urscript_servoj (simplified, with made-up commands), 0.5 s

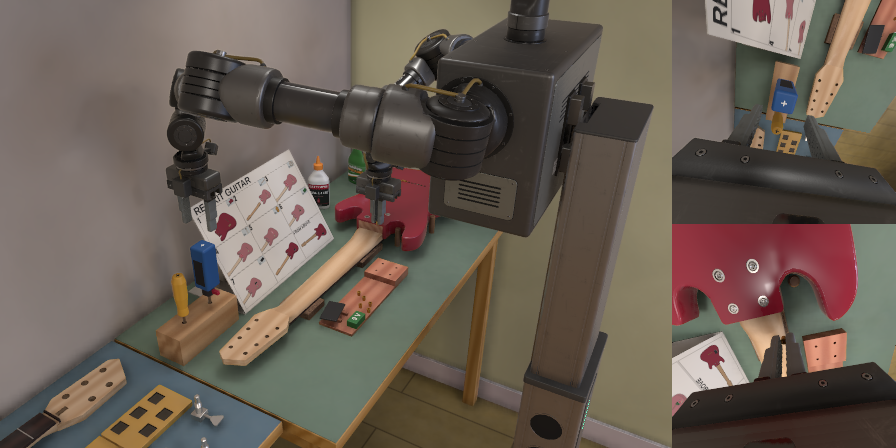R joints 76 36 -115 100 -59 -16 63, 450 -269 110, 0 0 -100, -100 1 0, 8. L joints 98 15 -119 67 -68 17 52, 635 210 286, 0 0 -100, -100 2 0, 60. Torso joints 939. Base. Camera -228 1084 951, 45 -75 -49, -86 -51 -1
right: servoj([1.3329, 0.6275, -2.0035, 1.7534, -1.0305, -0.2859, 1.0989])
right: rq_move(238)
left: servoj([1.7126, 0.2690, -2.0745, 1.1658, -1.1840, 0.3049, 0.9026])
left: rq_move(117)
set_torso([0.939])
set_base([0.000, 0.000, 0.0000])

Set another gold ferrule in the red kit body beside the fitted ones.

right: servoj([1.3756, 0.8756, -2.0644, 1.5512, -0.9214, -0.1106, 0.6813])
right: rq_move(255)
left: servoj([1.7144, 0.2690, -2.0743, 1.1661, -1.1855, 0.3060, 0.9025])
set_torso([0.938])
